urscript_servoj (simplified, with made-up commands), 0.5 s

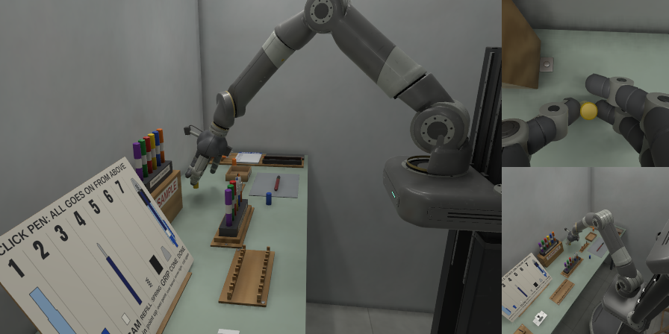R joints 21 42 0 94 20 24 40, 734 -217 79, 45 -1 -90, -1 -100 0, 13, tips 0 -17 175, 30 9 175, 0 19 179, -30 112 167. Torso joints 777. Base. Camera 365 950 522, 15 -94 -32, -99 -15 -1
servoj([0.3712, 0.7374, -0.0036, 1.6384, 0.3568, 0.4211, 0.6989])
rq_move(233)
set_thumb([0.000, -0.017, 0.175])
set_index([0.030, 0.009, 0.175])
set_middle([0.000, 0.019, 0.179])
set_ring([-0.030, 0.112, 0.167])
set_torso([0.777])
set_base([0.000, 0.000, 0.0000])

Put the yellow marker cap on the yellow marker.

servoj([0.6451, 0.4833, 0.2941, 1.8861, 0.2855, 0.5866, 0.1600])
rq_move(255)
set_thumb([0.000, -0.016, 0.175])
set_index([0.030, 0.012, 0.177])
set_middle([0.000, 0.013, 0.177])
set_ring([-0.030, 0.103, 0.172])
set_base([0.000, 0.000, -0.0003])
